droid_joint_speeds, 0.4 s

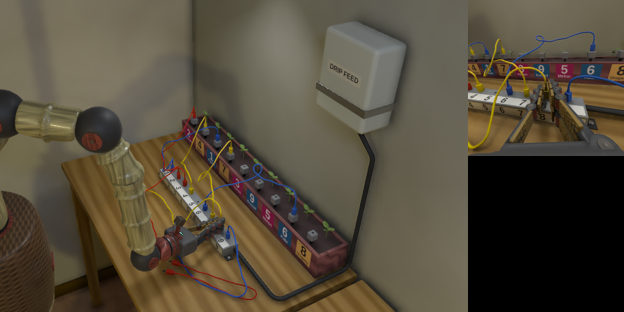R joints 22 41 46 88 131 78 5, 707 -49 66, 89 44 -15, 44 -90 -1, 11. Torso joints 261. Base. Camera 344 -1210 1141, 28 78 -56, 95 -31 3

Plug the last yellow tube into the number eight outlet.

[0.00, 0.00, 0.00, 0.00, 0.00, 0.00, 0.00, 0.82, 0.000, 0.000, 0.000, 0.000]
